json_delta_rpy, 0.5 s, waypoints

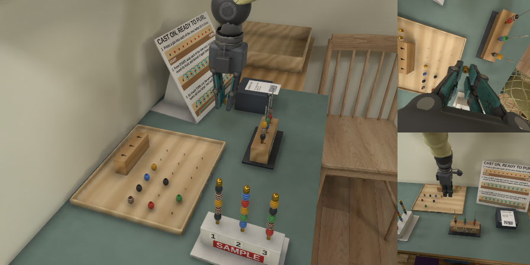R 720 -221 1007, 1 0 -100, -100 -9 -1, 15. Base. Camera 454 513 1443, 35 -75 -57, -91 -42 0

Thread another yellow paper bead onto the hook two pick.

{"arm": {"position": {"x": -86.6, "y": -103.3, "z": 10.4}, "rotation": {"roll": -0.2, "pitch": 0.5, "yaw": 0.0}, "grip": 0.08}, "base": {"forward": -0.1, "left": 0.1, "turn_left": 0.0}}
